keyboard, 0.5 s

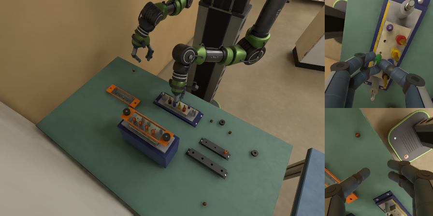R -114 636 716, 0 100 0, 90 0 43, 30, tips 0 -24 146, 12 23 147, -12 23 147. L 70 679 481, 9 99 10, -38 12 -92, 0, tips 0 7 145, 12 -13 148, -12 -3 144. Base. Camera 763, -1 85 53, 100 2 0

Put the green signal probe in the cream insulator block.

L> a1 f1 s1 i1 l2
